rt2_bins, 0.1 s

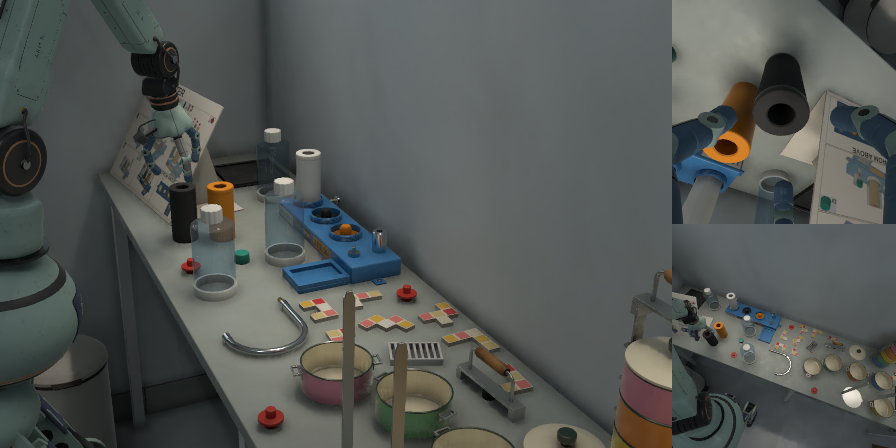R 351 256 170, 17 11 -98, -7 99 10, 83, tips 0 -50 147, 43 25 146, -43 24 146. Base. Camera -80 -1473 777, 39 83 -39, 91 -42 1

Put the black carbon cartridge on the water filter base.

0 128 128 118 128 128 128 122 128 130 128 126 127 128 130 127 128 128 128 128
